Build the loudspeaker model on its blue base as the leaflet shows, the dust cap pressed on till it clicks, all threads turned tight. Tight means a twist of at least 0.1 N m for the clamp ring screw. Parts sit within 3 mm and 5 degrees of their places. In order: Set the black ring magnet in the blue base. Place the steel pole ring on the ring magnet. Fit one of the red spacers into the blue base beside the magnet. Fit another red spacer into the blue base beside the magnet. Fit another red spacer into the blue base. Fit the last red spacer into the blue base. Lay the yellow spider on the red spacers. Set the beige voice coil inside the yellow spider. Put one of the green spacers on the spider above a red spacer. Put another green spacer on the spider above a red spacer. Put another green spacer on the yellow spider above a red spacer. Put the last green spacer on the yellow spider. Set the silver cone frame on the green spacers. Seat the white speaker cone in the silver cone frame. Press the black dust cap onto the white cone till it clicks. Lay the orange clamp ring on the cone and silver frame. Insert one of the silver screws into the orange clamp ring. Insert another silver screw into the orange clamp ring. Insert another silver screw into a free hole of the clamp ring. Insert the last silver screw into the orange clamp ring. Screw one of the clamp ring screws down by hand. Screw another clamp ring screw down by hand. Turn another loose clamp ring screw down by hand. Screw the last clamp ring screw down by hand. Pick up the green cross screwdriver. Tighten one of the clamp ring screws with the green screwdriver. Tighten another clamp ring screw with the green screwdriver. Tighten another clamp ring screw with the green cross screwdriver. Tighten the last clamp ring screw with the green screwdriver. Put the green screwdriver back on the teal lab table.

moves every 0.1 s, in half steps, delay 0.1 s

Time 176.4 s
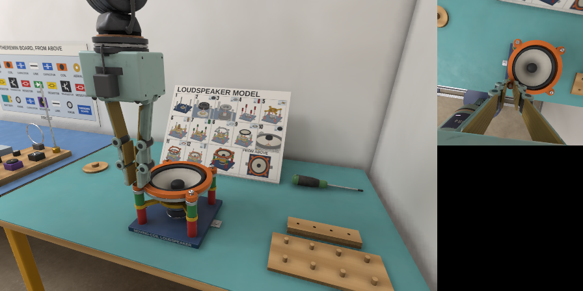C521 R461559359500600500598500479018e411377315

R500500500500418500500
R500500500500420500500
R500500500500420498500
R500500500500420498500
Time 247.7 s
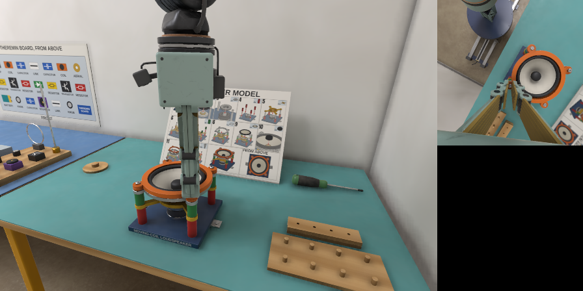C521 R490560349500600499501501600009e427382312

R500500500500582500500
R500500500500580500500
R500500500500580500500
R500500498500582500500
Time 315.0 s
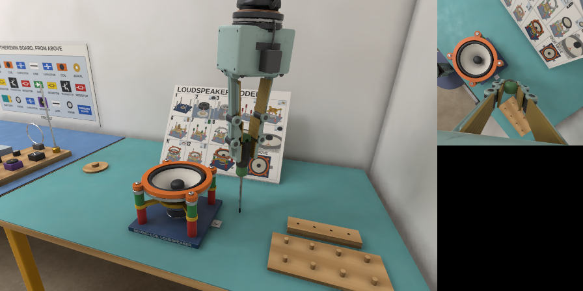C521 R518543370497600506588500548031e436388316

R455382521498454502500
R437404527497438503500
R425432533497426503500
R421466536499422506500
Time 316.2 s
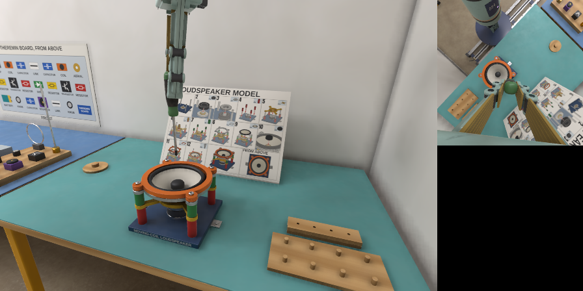C521 R476517387492600496465501594031e409377318

R486512507501488504500
R497510503502496502500
R500504500
hold
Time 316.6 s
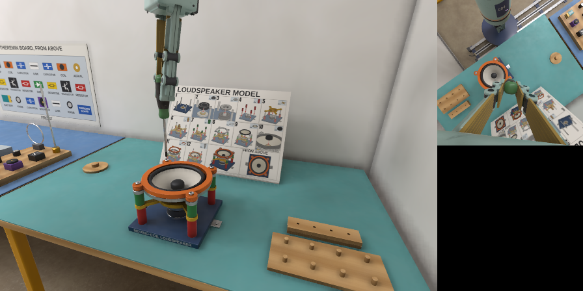C521 R472520389489599494452500588031e409378320

hold
R500502500
R500508500
R500514500
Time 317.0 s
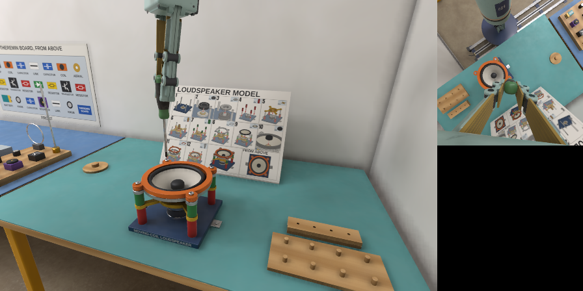C521 R472520389490599495452499588031e409378320

R500514500
R500510500
R500508500
R500508500
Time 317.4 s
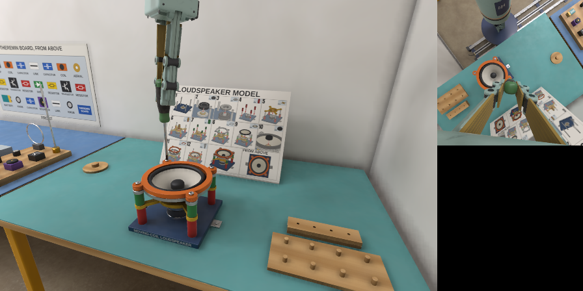C521 R472522389490599495452499588031e409378321

R500508500500502500500
R498508498500516500500
R500508498500536500500
R501508496500558500500
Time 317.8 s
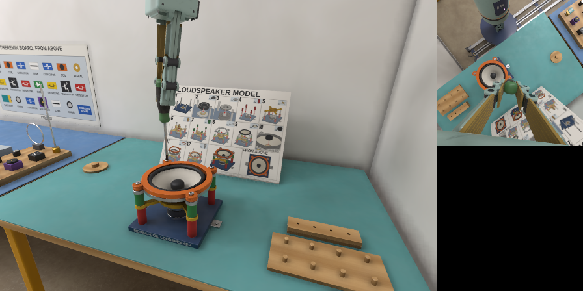C521 R472522389489599496459499591031e410378320

R501508496500574500500
R499508494500580500500
R499508496500582500500
R499508496500582500500
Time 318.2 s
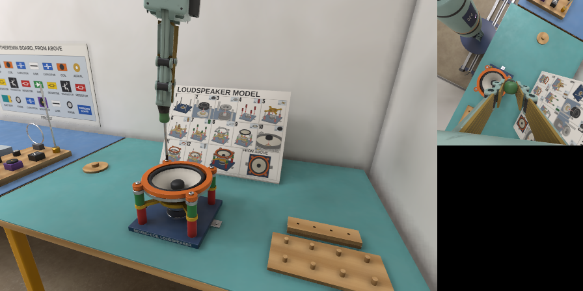C521 R472522388489599503512499599031e408376316

R497508495498580502500
R497506495498580502500
R497506497500582502500
R497506497500582502500
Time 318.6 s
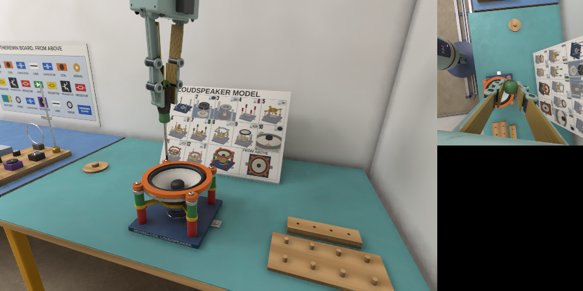C521 R472522387492599508560499580031e406375313

R497506497500578502500
R494506499500576502500
R494506499500576502500
R496506499500574502500
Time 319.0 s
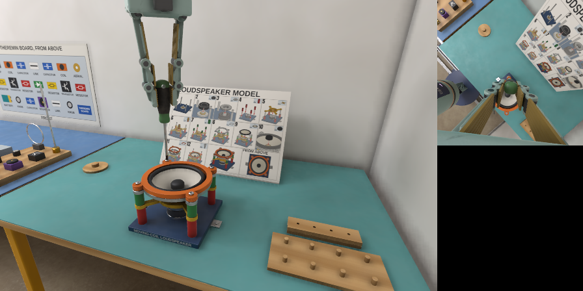C521 R471522386499599512596498527031e400372309

R496504499500572502500
R496504501502572502500
R496504501502570502500
R498504502502570502500
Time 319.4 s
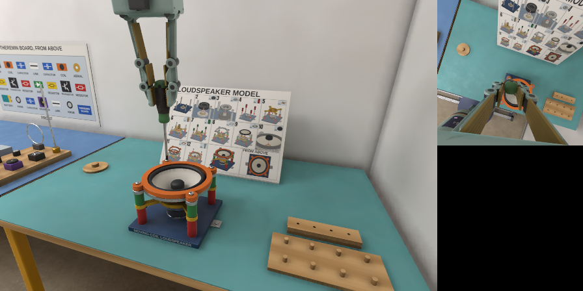C521 R470522386504599511598498480031e398372308

R497504503502568502500
R497504503502568502500
R497504503502568502500
R497504503502568502500
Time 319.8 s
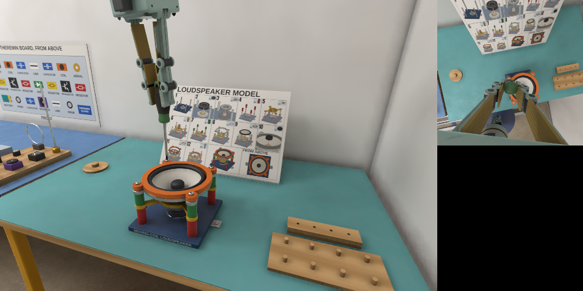C521 R470522387509599508576498435031e396371309

R498504502502560500500
R500504502504536501500
R500504500
R500504500502504502500
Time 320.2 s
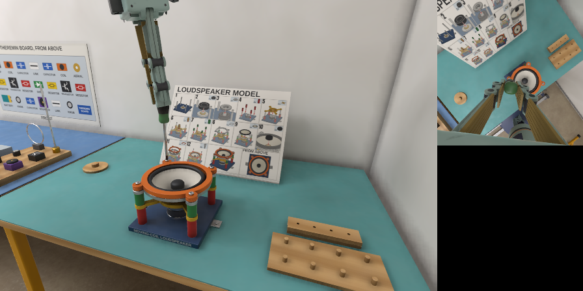C521 R469522387512599504545499410031e395372310

hold
R500504502
R500504502500510502500
R499504504502536502500
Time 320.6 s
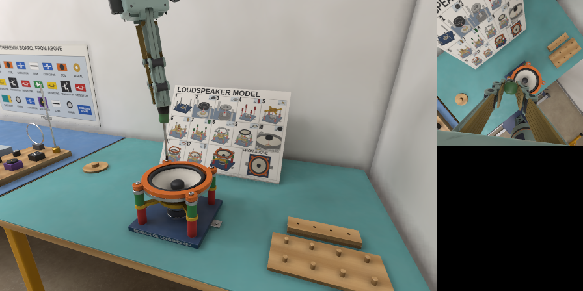C521 R469522387512599504544499410031e395372310

R499504504502558500500
R499504504502546500500
hold
hold
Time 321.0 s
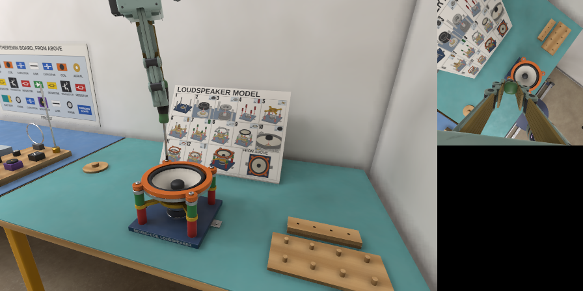C521 R469522388512599500516498401031e396372313

R500504500502502500500
R500504500
hold
R500504500502504500500
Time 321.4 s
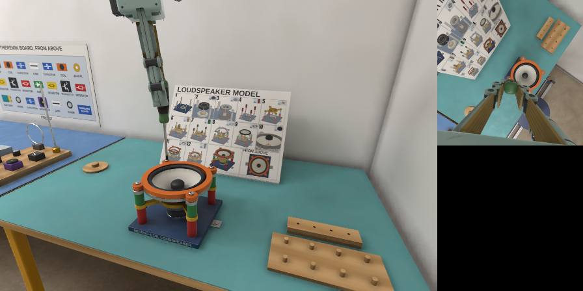C521 R469522388512599500514499401031e396372313

R500504502502526500500
R499504504502554500500
R499504504502554500500
R500504502502530500500
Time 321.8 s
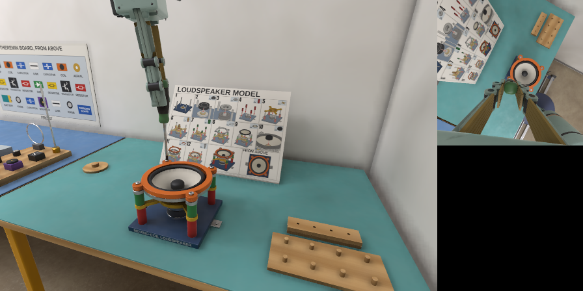C521 R469522388512599497490499401031e397373315

hold
hold
R502504502502534500500
R501504504502564500500
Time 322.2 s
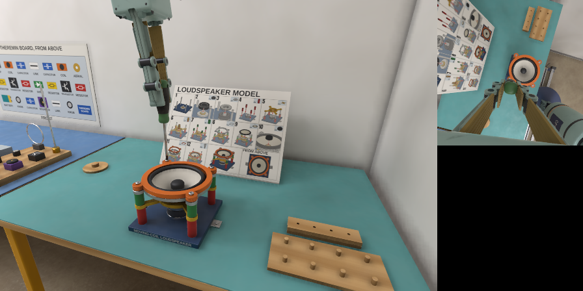C521 R469522388512599497483499401031e397373315

R501504504500552500500
R500504500502522500500
hold
hold
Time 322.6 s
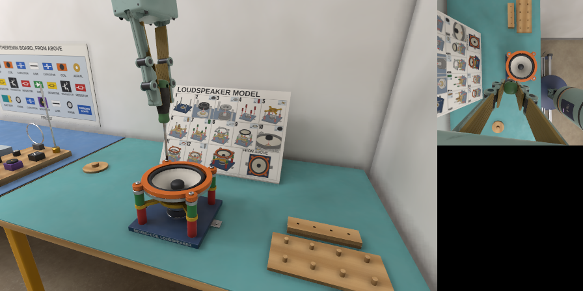C521 R469522389510599494455499411032e398374317

R500504500500498500500
R500502500498490500500
R500494500
R500486500500492500500
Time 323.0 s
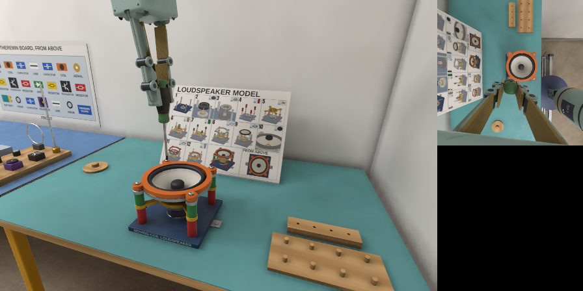C521 R469522389510599495458500409032e398374317

R500482498500468500500
R501484496500440500500
R502492490500428500500
R503496486500428500500
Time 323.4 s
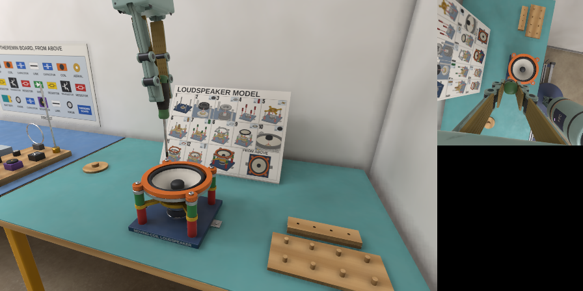C521 R469519388511599498488499401032e396372312

R508498481502432500500
R512498474500436500500
R515500468500436500500
R518500463500438500500
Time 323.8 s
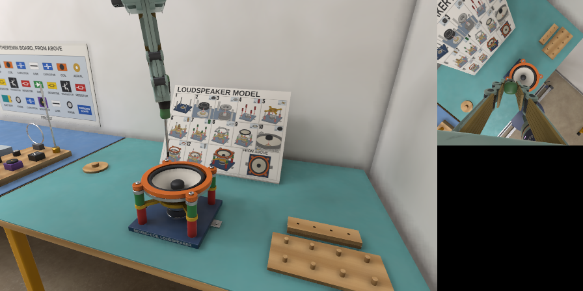C521 R471519385511599503532500405032e395371308

R520498461498440500500
R521498457498442500500
R522502456498442498500
R524500454498442498500
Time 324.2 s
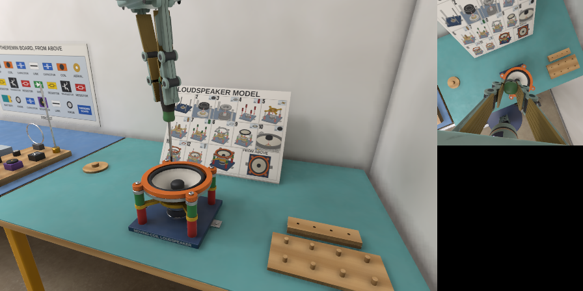C521 R476519375508599509574500433032e395370301

R524500456498442498500
R526498456498442500500
R526500454498440500500
R526500452498438500500
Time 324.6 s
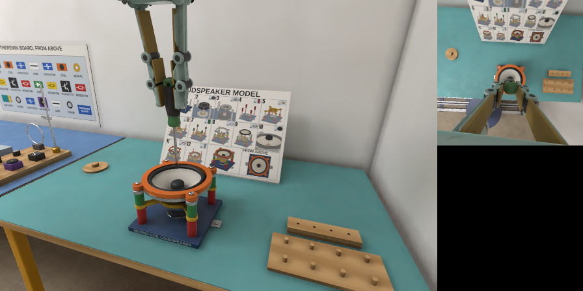C521 R480519367505599512594500466032e397370299

R526500452497438497500
R526500454497436497500
R523500458496434499500
R522502462498430500500
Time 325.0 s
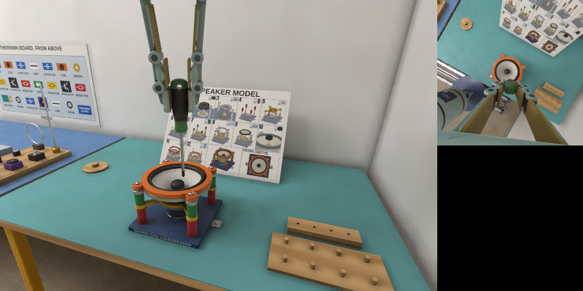C521 R487519356499599512598499519032e403371296

R522500466498428500500
R520500472498426500500
R514500483498424500500
R510502492498422500500
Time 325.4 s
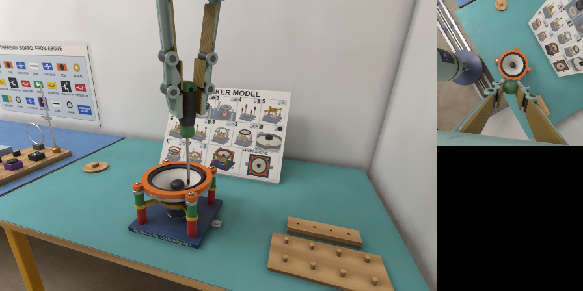C521 R491519349493599510578499562032e407372296

R504506499498422498500
R502508500498434498500
R500506502498464500500
R500502500500490500500
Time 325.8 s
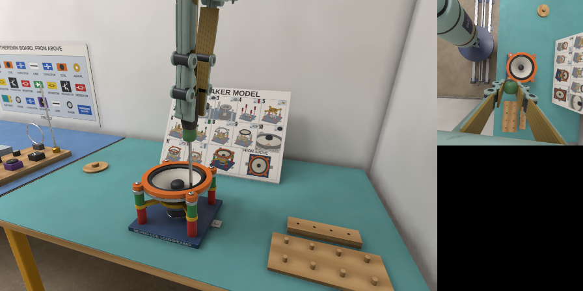C521 R492520348490599505534499594032e412374299

hold
R500498500502500500500
hold
R500500500
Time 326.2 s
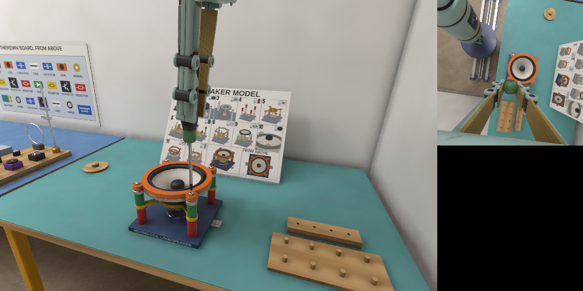C521 R492520349489599504529499596032e412374299

R500502500
R500504500
R498506500
R498510500
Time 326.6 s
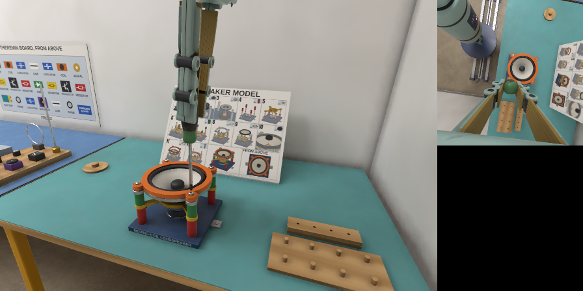C521 R492521349489599504529499596032e412374299

R500512500
R502508500
R500506500
hold
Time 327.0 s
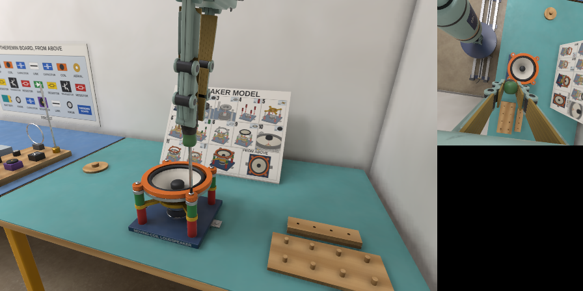C521 R492522349489599504529499596032e413374299

R500506500500506500500
R500506500500522500500
R498506498500542500500
R497504495500564500500
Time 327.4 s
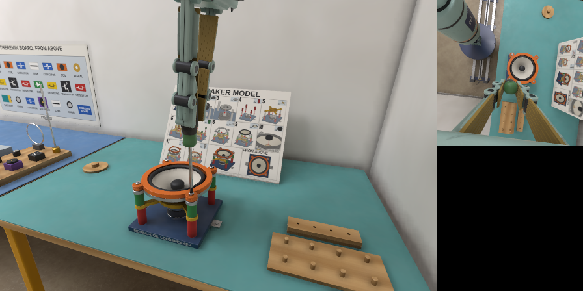C521 R492522348489599505536499593032e413374299

R497504495500578500500
R497504497500584500500
R497504497500586502500
R496504499500584502500
